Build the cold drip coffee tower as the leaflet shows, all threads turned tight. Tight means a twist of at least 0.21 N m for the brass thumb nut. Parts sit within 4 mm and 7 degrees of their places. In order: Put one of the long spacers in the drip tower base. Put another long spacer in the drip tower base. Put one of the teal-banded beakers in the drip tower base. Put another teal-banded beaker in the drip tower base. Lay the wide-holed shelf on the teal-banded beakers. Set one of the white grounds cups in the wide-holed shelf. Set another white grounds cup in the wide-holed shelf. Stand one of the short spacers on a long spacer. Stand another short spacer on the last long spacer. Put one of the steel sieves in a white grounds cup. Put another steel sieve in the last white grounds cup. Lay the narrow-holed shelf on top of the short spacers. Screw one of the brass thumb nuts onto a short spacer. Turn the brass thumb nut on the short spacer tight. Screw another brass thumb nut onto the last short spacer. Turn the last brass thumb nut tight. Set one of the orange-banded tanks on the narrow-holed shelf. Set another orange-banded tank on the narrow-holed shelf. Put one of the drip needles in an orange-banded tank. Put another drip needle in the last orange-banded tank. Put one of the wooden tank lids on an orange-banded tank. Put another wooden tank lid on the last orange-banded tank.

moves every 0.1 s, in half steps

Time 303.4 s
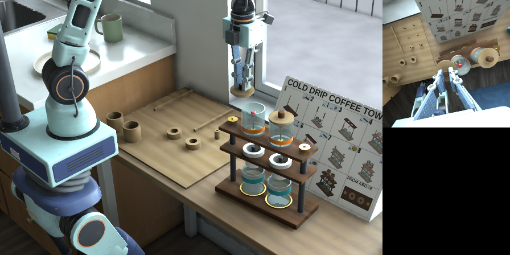C532 R525695619499600501569501428017e442599618

R535510444
R519518467
R509518486
R504512495
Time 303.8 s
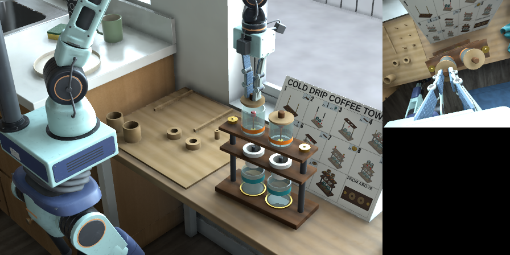C532 R531698610499600500569501428017e448601616

R501508498
R500506500
hold
hold
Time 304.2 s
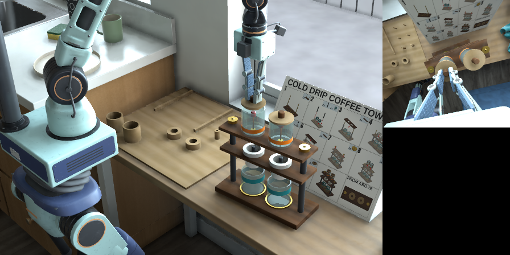C532 R531699610500600500569500428017e448601616

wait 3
R500502500
R501506498
R501510498
R500512500
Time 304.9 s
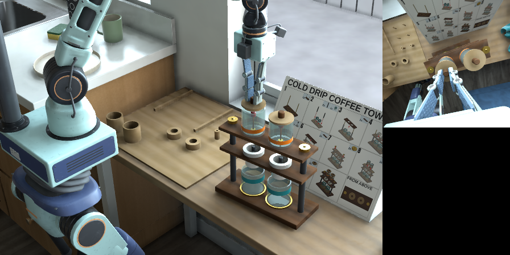C532 R531700610500600500569500428017e448602617

R500512500
R500512500
R500510500
hold
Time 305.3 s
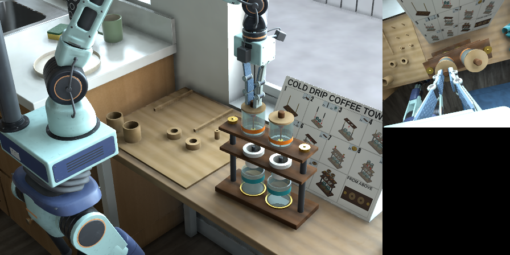C532 R531703610500600500569500428017e449602617

hold
R500500500498500499513
hold
R500500500500500500500
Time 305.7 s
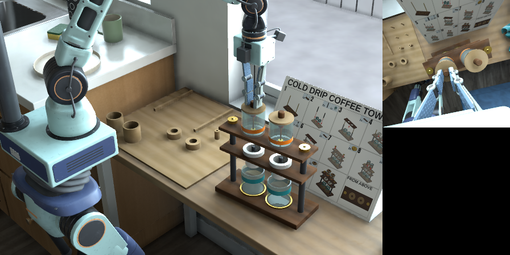C532 R531703610500600499569500428024e449602617

hold
hold
hold
R500482500
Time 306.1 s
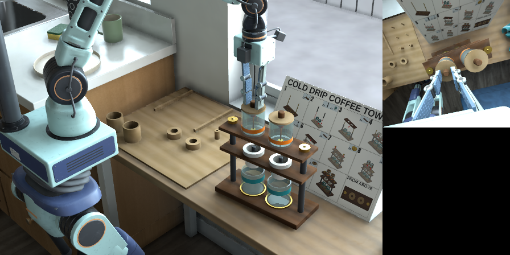C532 R531703610500600500569500428030e449602617

R497464503500500500507
R482450519
R464448538500500500514
R445468556
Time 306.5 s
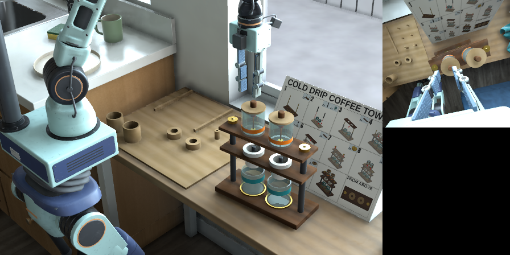C532 R527693614500600500569500428043e443599616

R436490566500500500515
R434502572
R434504572502500501515
R432502571
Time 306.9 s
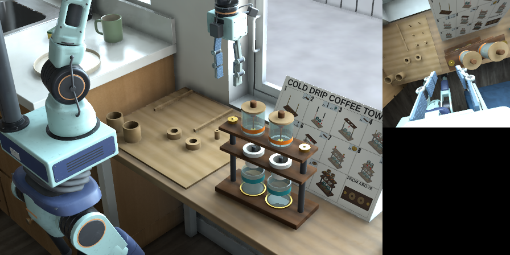C532 R513692630501600500569499428063e430594616

R433502570499500502513
R436502566
R444502560502500501506
R460502543
